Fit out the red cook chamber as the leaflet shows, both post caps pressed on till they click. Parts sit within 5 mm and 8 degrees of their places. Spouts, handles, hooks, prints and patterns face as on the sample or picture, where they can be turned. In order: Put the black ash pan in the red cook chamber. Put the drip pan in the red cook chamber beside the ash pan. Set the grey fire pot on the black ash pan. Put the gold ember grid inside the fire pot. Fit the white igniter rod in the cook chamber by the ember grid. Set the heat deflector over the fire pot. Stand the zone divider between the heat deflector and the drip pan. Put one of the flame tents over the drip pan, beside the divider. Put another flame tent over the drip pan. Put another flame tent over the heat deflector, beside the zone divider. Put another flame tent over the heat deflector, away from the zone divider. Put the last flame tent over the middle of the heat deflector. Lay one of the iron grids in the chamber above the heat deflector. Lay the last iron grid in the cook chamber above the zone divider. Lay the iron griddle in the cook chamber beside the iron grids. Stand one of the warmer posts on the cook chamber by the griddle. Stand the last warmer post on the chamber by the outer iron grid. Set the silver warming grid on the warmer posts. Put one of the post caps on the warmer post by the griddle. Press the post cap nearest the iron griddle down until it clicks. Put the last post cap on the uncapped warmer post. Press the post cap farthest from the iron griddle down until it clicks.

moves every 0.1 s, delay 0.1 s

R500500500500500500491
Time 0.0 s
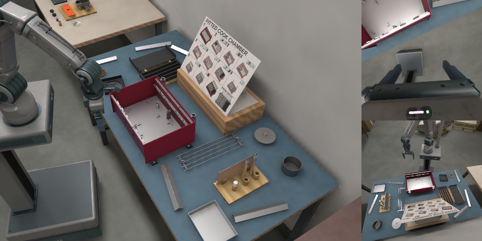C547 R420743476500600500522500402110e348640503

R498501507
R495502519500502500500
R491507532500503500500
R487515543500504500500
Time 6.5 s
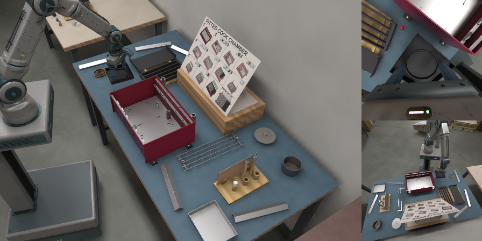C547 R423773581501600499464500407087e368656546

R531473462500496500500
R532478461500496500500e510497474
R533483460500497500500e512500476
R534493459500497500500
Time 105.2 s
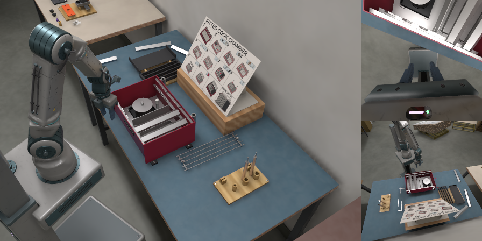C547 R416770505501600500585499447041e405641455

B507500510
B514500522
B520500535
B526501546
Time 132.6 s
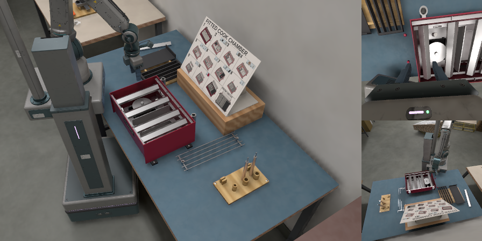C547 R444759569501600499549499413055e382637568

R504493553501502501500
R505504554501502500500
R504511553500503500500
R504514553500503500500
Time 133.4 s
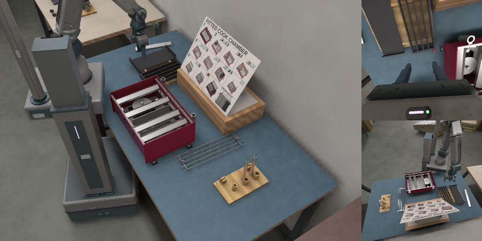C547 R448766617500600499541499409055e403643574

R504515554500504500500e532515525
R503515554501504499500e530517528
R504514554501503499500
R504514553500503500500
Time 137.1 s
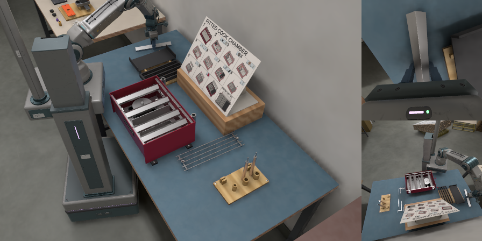C547 R454811696501600499527499404036e433696633

R500465494
R499454485500499500500
R499452475500498500500e496459470
R499458464500498500500e497460464
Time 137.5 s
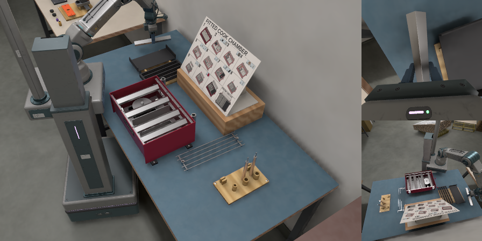C547 R454795690501600500528500404036e431682625

R498468454e495462462
R498476448499498501500e494466462
R498483445499497501500e493470462
R499488444e493473462
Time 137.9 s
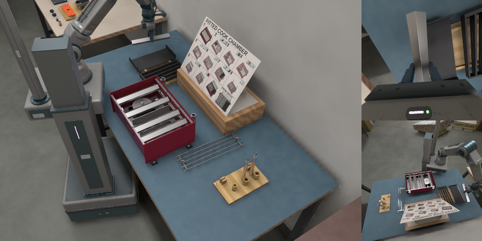C547 R453784669501600500531500405036e428667608

R499490443500498500500e491475463
R499490443499497500500e490477463
R499490443499497500500
R499490443500497500500
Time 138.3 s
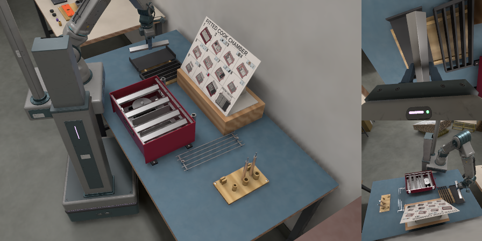C547 R452780645501600499535499406036e424657592

R499490443500497500500
R499490443499497501500
R499490444499497501500e482486466
R498490444500497500500e480487466
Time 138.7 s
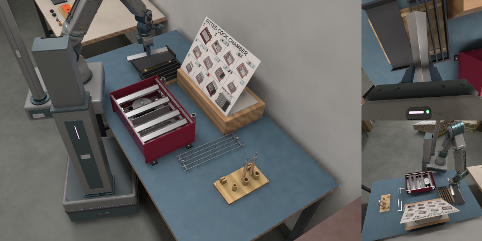C547 R452775617500600499540499408036e416649578

R498490443500497500500e477488469
R499491443500497500500e476489473
R499491444499497500500e475490476
R499490444499497500500
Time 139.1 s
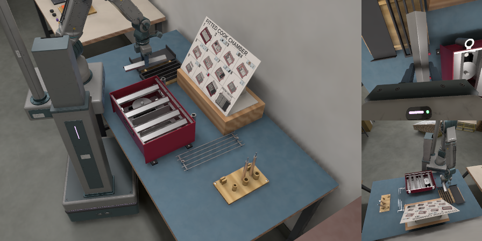C547 R451772596501600500544499410036e406644565

R499490444500497500500
R499490444500497500500
R499492443
R499495443499498500500
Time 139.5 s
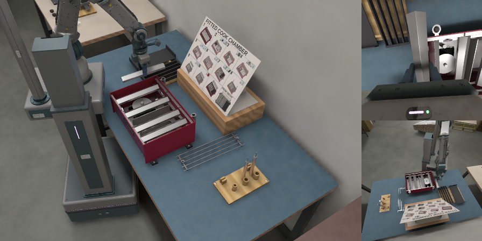C547 R450768572501600500547500412036e396642558

R499502445499498500500
R499512448500498500500
R499521460500498500500
R500527478
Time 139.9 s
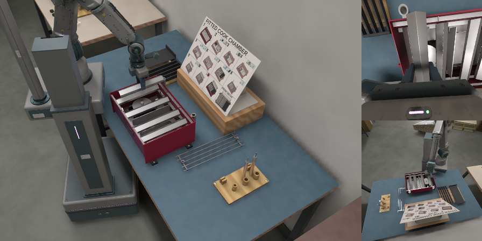C547 R450774549501600500550500413036e396644549

R500522494
R500511500
hold
hold
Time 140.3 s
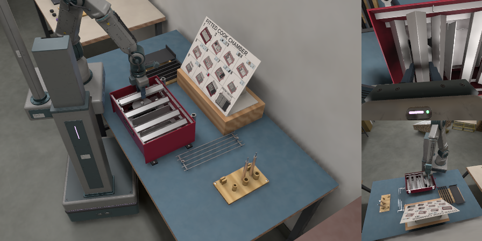C547 R450779548501600499550499413036e401646546

hold
R500507500
R500515500
R501516501
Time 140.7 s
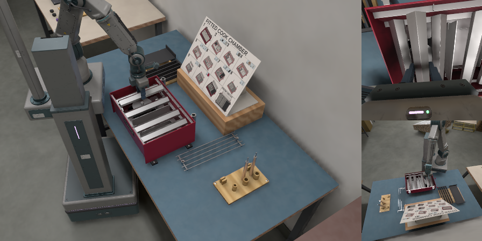C547 R450782548501600500550499413036e404648545

R501512501
R500510500500500500500
R499509500
R500509499
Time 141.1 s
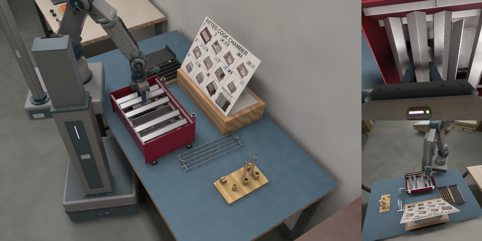C547 R450787548500600500550500413036e409651545

R500508500
R500505500
hold
hold
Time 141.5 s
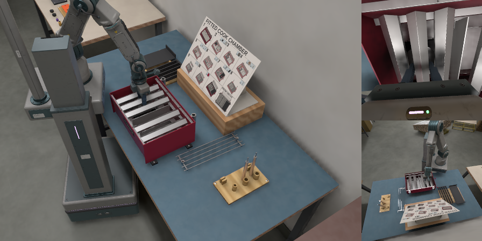C547 R450789548500600500550499413036e411652544

hold
R500500500500500500510
R500500500500500500505
hold
hold
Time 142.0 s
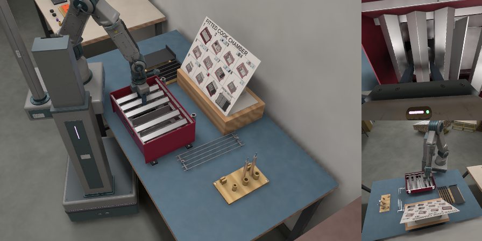C547 R450789548500600500550499413041e411652544

R500498501
R500488501
R501476501
R503463503
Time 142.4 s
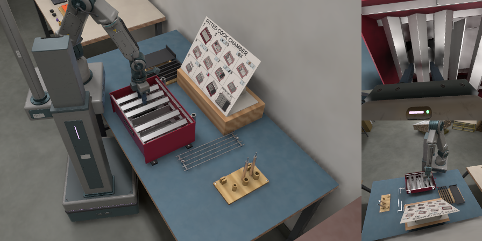C547 R450784549501600500550499413041e406649545

R507457508500499500533
R516465519
R525479530e503498509
R530493538
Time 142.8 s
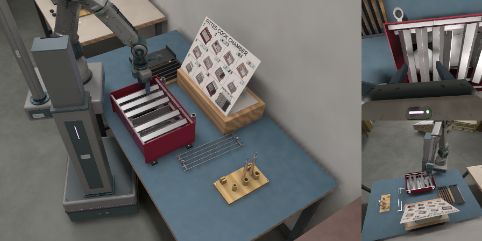C547 R456770556501600499551499414074e399644551

R529501541
R526504545500499500500
R523504547
R519504548
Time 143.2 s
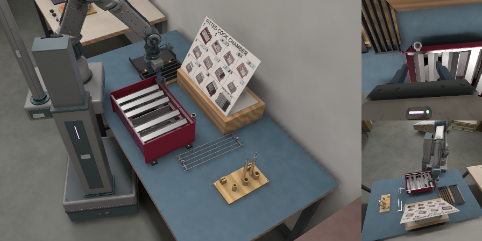C547 R468771575500600499551499414074e411648556

R515504549e523510516
R512504551500499500500e521510517
R509504552
R504504552
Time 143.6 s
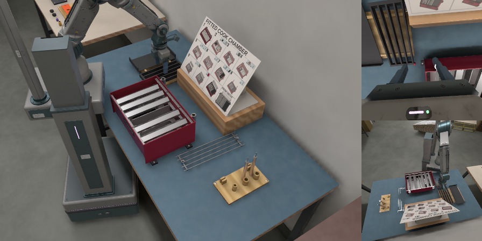C547 R474773599500600499552499415074e420652564

R501504552
R499508550
R498514545500499500500e517513523
R498519531
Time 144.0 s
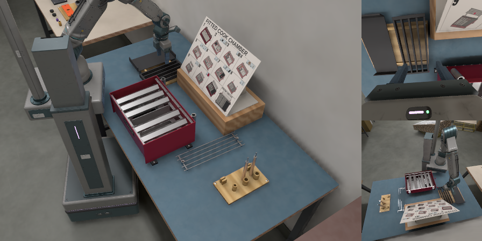C547 R473777619500600499553499415074e427657576

R498520516
R499513506
hold
hold
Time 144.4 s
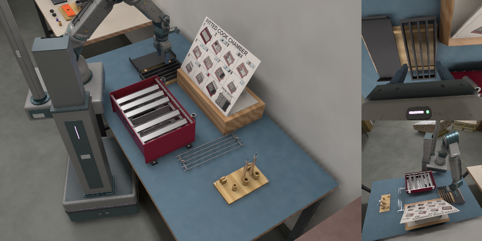C547 R473782622500600499553499415074e430660579

hold
hold
R500511500
R501523500
R501532501
